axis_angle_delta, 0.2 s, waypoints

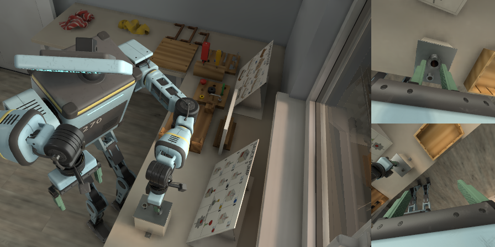R 450 -310 455, 0 0 -100, 0 -100 0, 110. L 515 -68 152, 0 0 -100, 44 -90 0, 33. Base. Camera 935 -489 1234, -42 54 -72, 74 67 7

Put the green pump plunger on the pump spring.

right position: -0.1 0.0 0.0; rotation: -0.80 0.58 -0.17 0.1
left position: -1.3 2.9 2.0; rotation: -0.68 -0.16 -0.72 0.4
base: 0.0 0.0 0.0
